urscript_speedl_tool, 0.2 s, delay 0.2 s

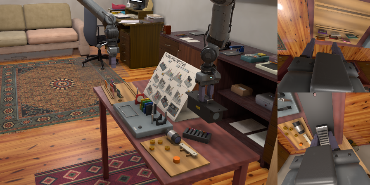R 312 522 1183, 1 100 0, 92 -1 39, 34. L -168 547 1760, 0 100 0, 29 0 -96, 59. Base. Camera 718, 0 39 92, 100 -1 0

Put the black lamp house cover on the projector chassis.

speedl(in_tool([0.146, -0.172, -0.056, 0.00, 0.00, 0.00]), a=5) # right
rq_move(182) # right
speedl(in_tool([0.000, 0.000, 0.000, 0.00, 0.00, 0.00]), a=5) # left
rq_move(94) # left
set_base([0.000, 0.000, 0.00])
